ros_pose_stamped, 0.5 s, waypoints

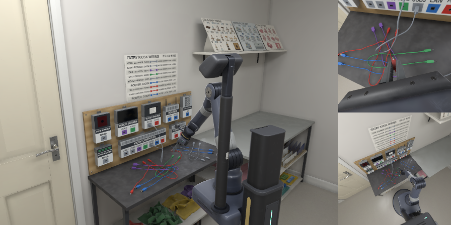R 508 84 132, 40 43 -81, 74 -67 0, 11. Base. Camera -828 842 820, 85 -46 -27, -48 -88 0
pose: {position: {x: 0.5078, y: 0.0838, z: 0.1319}, orientation: {x: -0.870, y: -0.385, z: -0.283, w: 0.125}}
gripper: {position: 0.0107}
base: {forward: 0.0000, left: 0.0000, turn_left: 0.000}

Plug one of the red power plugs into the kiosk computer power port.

pose: {position: {x: 0.5624, y: -0.0135, z: 0.1393}, orientation: {x: -0.939, y: -0.155, z: -0.303, w: 0.047}}
gripper: {position: 0.0000}
base: {forward: 0.0000, left: -0.0001, turn_left: 0.000}
